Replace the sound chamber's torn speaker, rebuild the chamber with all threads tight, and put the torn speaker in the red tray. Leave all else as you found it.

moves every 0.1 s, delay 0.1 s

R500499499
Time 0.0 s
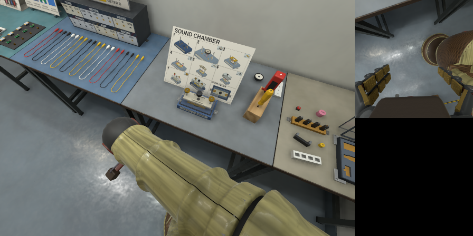C562 R473650281500600500579500439132e543533220

B501504500
B503513500
R500499500 B505526500
B508538499
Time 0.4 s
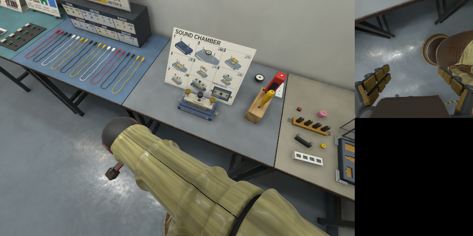C561 R472650282500600500579500439132e543533221

B511547499
B512554499
B512557499
B512558499
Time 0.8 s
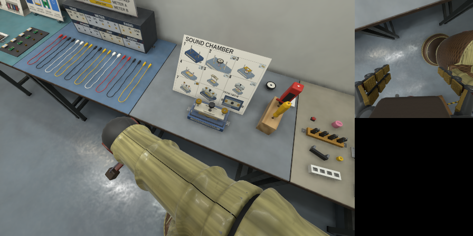C562 R472650282500600499579500439132e545533218

B512555500
B511549500
B509540499
B506528499
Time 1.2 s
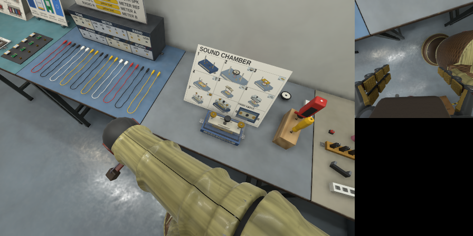C562 R473650281500600499579499439132e546532218

B503515500
hold
hold
hold
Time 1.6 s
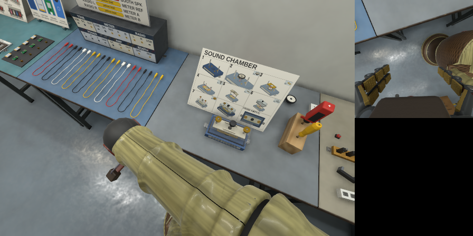C562 R473649281500600499579500439132e544532219

hold
R499499500
R500496499
R501491498e499493501
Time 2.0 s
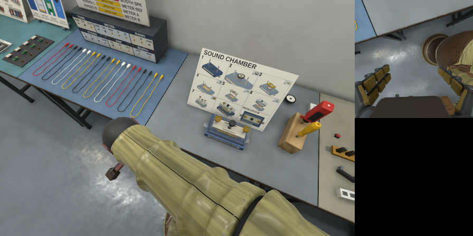C562 R473649281500600499579499439132e544533220

R501486499e498487502
R500482499e497482502
R500479499e497481502
R500475499e499480501
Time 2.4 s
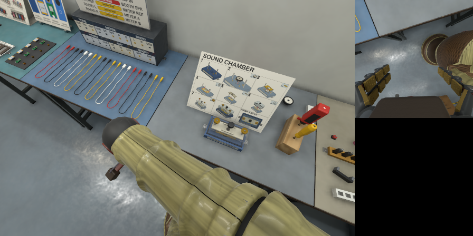C562 R473649281500600499579500439132e544534220

R501474499e500480500
R501476499e499480501
R500479499e498480502
R500479499e497480502
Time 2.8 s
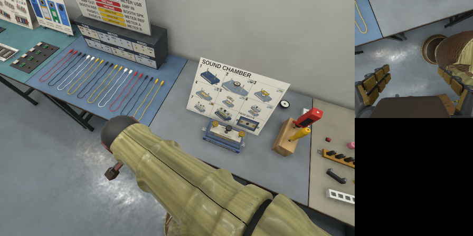C562 R473647281500600500579500439132e544533220

R500480499e497480502
R501479499e498480502
R501479498e498480502
R501477498e498480501
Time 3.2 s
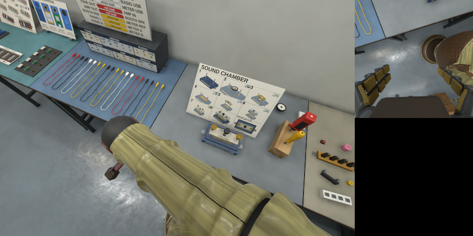C562 R473648281500600499579500439132e544533220

R500478499e498480502
R500480499e497481503
R500479499e498481502
R501479499e498481502
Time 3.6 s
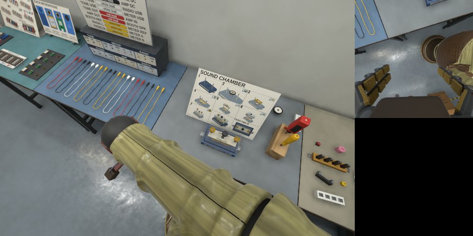C562 R473648281500600499579499439132e544533220

R501480499e498481502
R501480499e498481502
R500480499e497481502
R500479499e497481502
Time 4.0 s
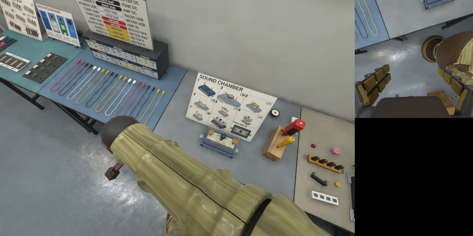C562 R473648281500600499579500439132e544533220

R500480498e498481502
R500479498e498481502
R501480499e498481502
R501480499e498481502
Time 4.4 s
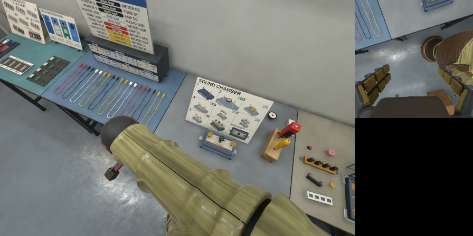C562 R473648281500600499579500439132e544533220

R501480499e497482502
R500481499e497482502
R500485499e496483503
R500489498e496486504
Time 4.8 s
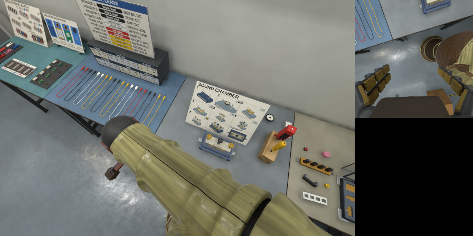C562 R473648281500600500579500439132e544533220

hold
hold
hold
hold
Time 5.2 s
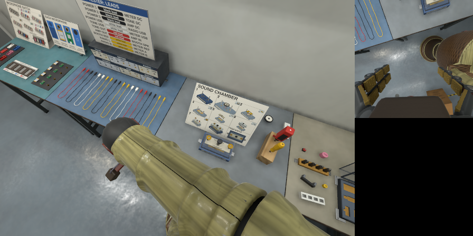C562 R473649281500600499579499439132e544532220

hold
R508504504500499500460
R517510510500498500460
R526517516500497500460
R532522521501496500500
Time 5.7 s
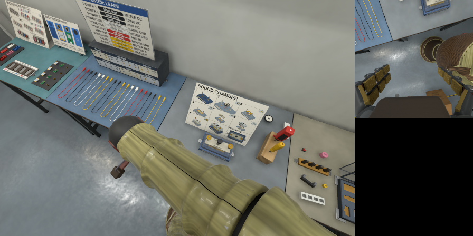C562 R476652284500600499580499440131e544533221

R536525524501496500460
R537525524501495500460
R538526524501494499460
R538526524501494499460
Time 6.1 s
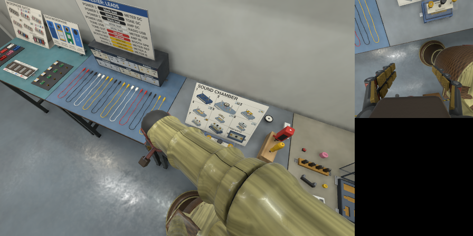C562 R491663294499600499584500446102e543534224

R537527524501493499460
R537526525502493499462
R537526525502493499500
R537525524502493499500
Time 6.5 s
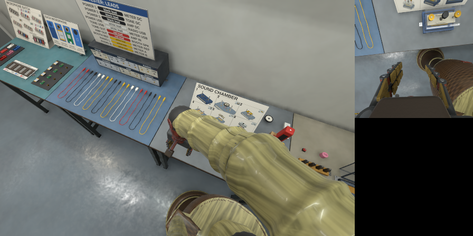C562 R507675305499600498589500454065e541537233

R538526524501493499500
R537526524501493499500
R537526525502493499500
R537526524502494499500
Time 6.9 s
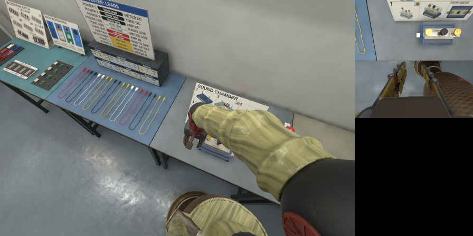C562 R523687316499600498593501464046e541541246

R537526524501494499500
R537526524501494499500
R535524523502495499500
R531521520502496499500
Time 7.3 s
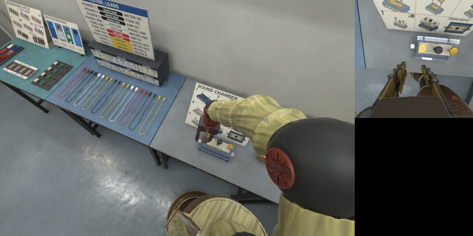C562 R539699326499600499596501472046e545549260

R523516515501497499500
R516510509
R508504504
hold
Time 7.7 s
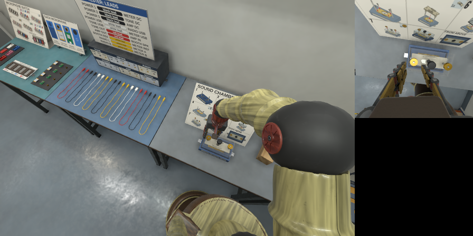C562 R549707333499600499597501477046e549554269

R500498499501499499500
hold
hold
hold
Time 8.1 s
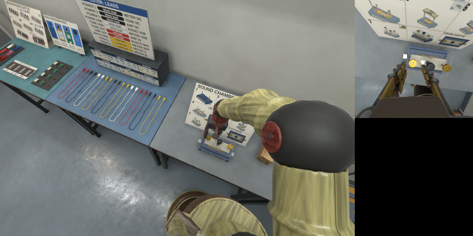C562 R550707334500600500597500478046e549554269

hold
R500497498
hold
R500497498
hold
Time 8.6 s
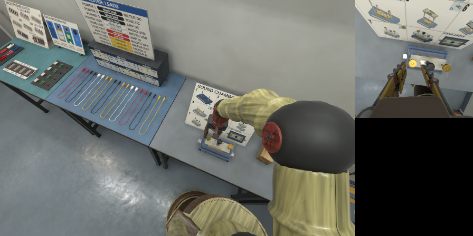C562 R550707334500600500597500477046e549554269

hold
hold
R499507499
R498516500500501500500
R498522501
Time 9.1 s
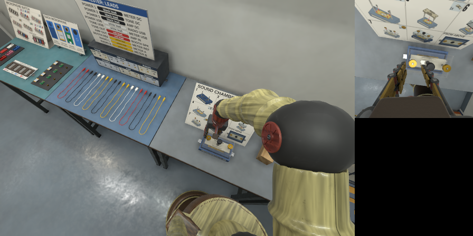C562 R549708334500600500597500477046e549555270

R498521501
R499516499
R500509498
R500503498
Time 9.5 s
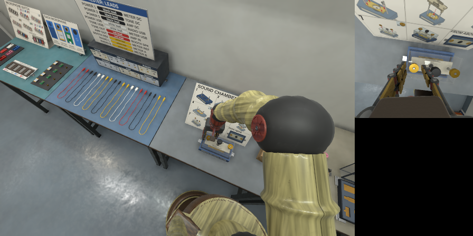C562 R549717334500600499597500477046e549561275

R500500498
hold
hold
R500498499500500500471
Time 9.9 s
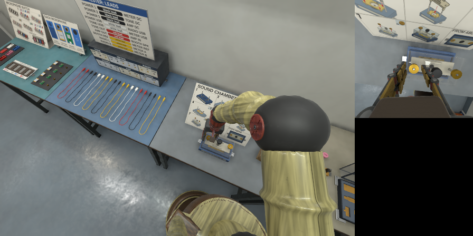C562 R549719334500600500597500477046e549561276

hold
hold
hold
hold
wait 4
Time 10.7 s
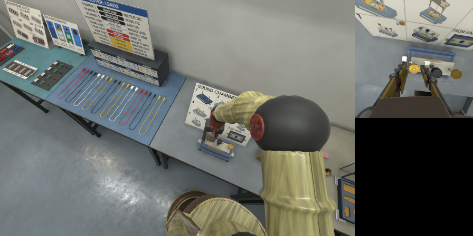C562 R549719334500600500597500477036e549561276

hold
hold
hold
R500498499501496500500
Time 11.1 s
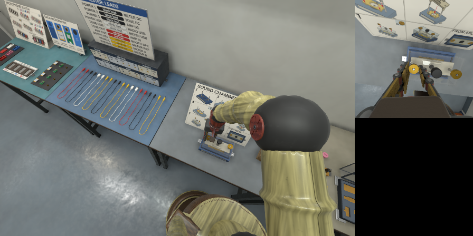C562 R549719334500600500597500477027e549561276

R500498499501478500500
R500498499500459500500
R500498499500450500500
R500498499500449500500
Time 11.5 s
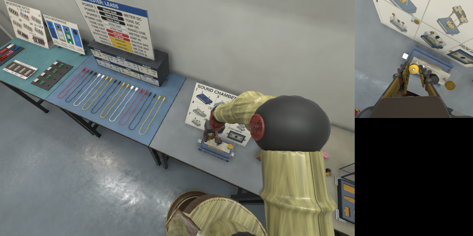C562 R549719334500600500598500518027e549561277

R500498499500449500500
R499498499500448500500
R499498498500448500500
R499498498500448500500
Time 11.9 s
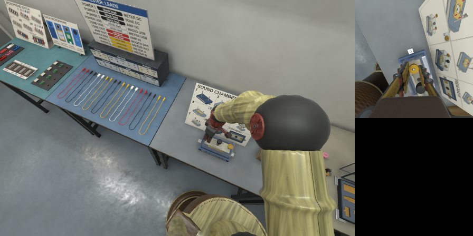C562 R548719334500600500557500582027e549561277

R500498498500448500500
R500498498500449500500
R500498498500449500500
R500498498500448500500
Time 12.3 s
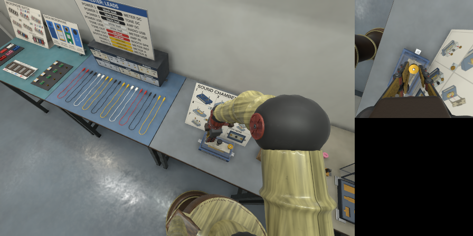C562 R549719334500600500483500599027e549561277

R500498498500448500500
R500498498500448500500
R500498498500448500500
R500498498500452500500
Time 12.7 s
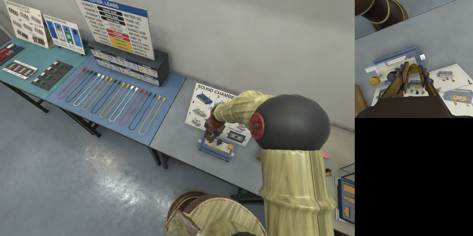C562 R549719334500600500418500558027e549561277

R500498498500470500500
hold
hold
hold
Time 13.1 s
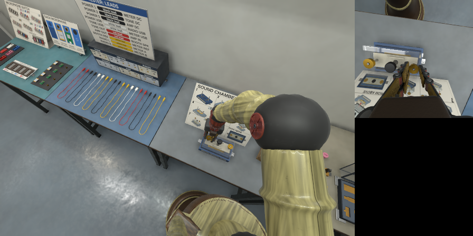C562 R549719334500600500403500525027e549561277

R500498498500500500510
hold
hold
hold
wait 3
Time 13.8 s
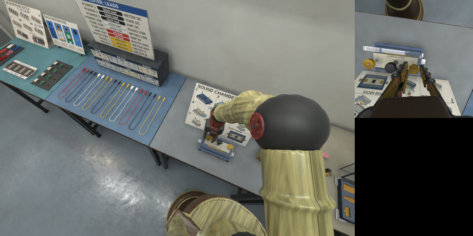C562 R549719334500600500403500525037e549561277

hold
R501498499500512500500
R500498499500534500500
R500498499501550500500
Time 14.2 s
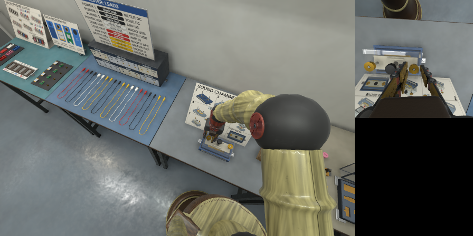C562 R549719334500600499408500538037e549561277

R500499498501555500500
R500499498500555500500
R500498498500554501500
R500498499500554500500
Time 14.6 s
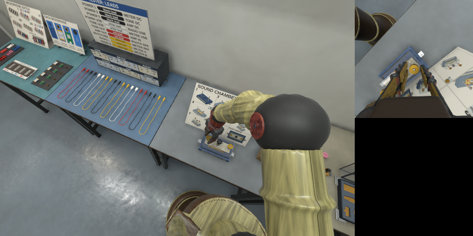C562 R548719334500600500465500594037e549561277

R501498498500555500500
R500498499500555500500
R500498499500555500500
R500499498500555500500
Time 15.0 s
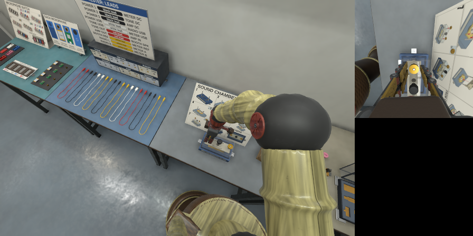C562 R548719334500600500545500589037e549561277

R500499498500554500500
R500499498500554501500
R500498499500555501500
R501498498500555500500
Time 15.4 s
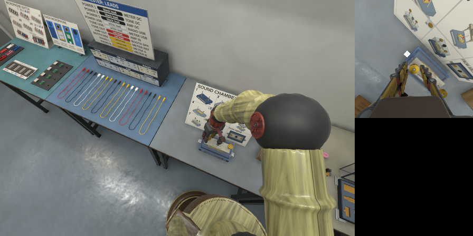C562 R548719334499600500596501527037e549561277

R501498498500554500500
R500498498500554500500
R500498499500555500500
R500499499500555500500
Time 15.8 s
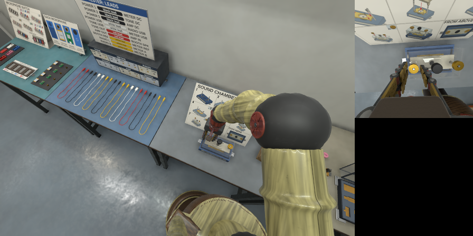C562 R549719334500600500585500448037e549561277

R500498499500555500500
R500498499500555500500
R500498498501554500500
R500498498501554500500
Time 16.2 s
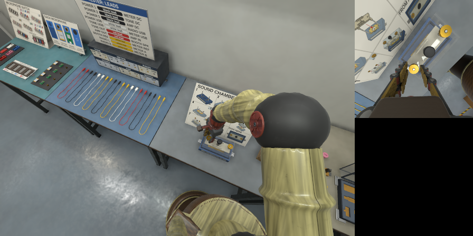C562 R549719334500600500519500402037e549561277

R500498499500555500500
R500498499500555501500
R500499499500555500500
R500498498500555500500
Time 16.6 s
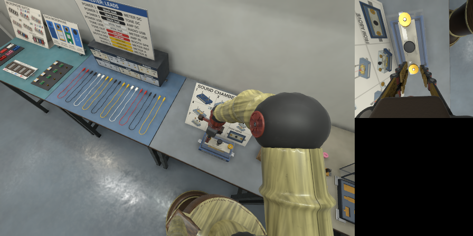C562 R549719334500600500440500420037e549561277

R500498499500554500500
R500498499501542500500
R500498499501520500500
R500498498500505500500
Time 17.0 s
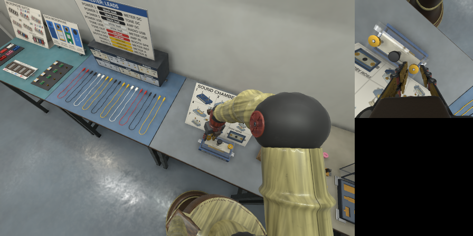C562 R548719334500600500403500476037e549561277

hold
hold
R500498499500500500486
hold
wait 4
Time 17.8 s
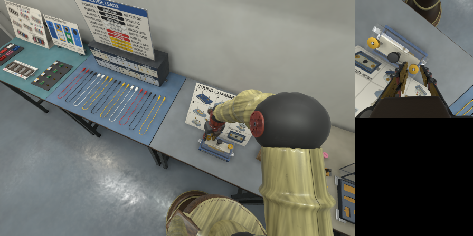C562 R548719334500600499403500477037e549561278

hold
hold
hold
hold
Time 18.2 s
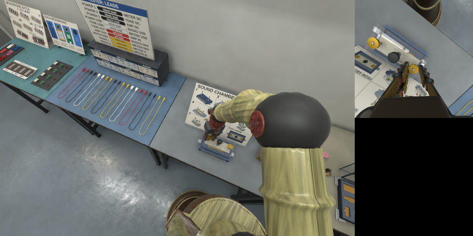C562 R548719334500600499403500477028e549561278

R500498498501487500494
R500498499501465500500
R500498499500451500500
R500498499500446500500
